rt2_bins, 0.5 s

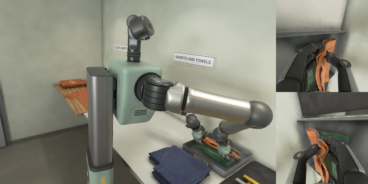R 646 -143 64, 63 14 -77, -74 -19 -64, 4, tips 0 -9 143, 23 3 145, 0 12 146, -23 4 145. L 603 41 62, 63 15 -76, 75 17 64, 3, tips 0 10 143, 23 -5 145, 0 -12 146, -23 -5 145. Base. Camera -229 -802 722, 35 89 -30, 93 -35 5

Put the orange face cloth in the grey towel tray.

0 123 127 121 128 128 128 255 128 128 128 128 128 128 128 128 128 128 128 128 124 127 121 128 128 128 255 128 128 128 128 128 128 128 128 128 128 128 128 128 128 128
